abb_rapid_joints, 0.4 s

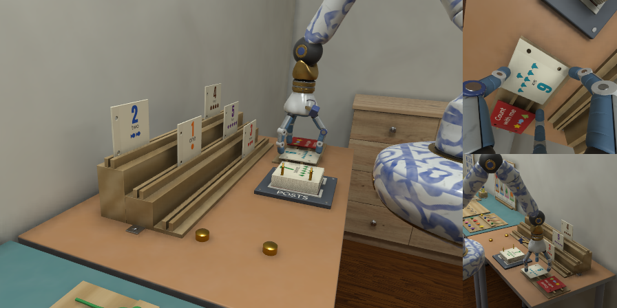R joints 36 34 10 118 -11 29 -18, 421 -188 44, 1 0 -100, 100 1 1, 105, tips 0 -61 147, 52 30 147, -52 30 147. Torso joints 498. Base. Camera 277 701 301, 34 -89 -31, -93 -37 5
MoveAbsJ [35.8,33.6,9.9,117.5,-11.1,29.2,-18.5], vmax, fine, tool0;
g_MoveTo 105.0;
Set_thumb [0.0,-61.2,147.1];
Set_index [52.1,30.1,147.3];
Set_middle [-52.1,30.1,147.3];
Set_torso [498.3];
Set_base [0.0,0.0,0.0];

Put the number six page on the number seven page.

MoveAbsJ [35.9,33.7,9.9,117.3,-11.0,29.6,-18.5], vmax, fine, tool0;
g_MoveTo 130.9;
Set_thumb [0.0,-74.4,146.1];
Set_index [63.7,36.7,146.2];
Set_middle [-63.6,36.6,146.2];
Set_base [0.0,-0.2,0.0];
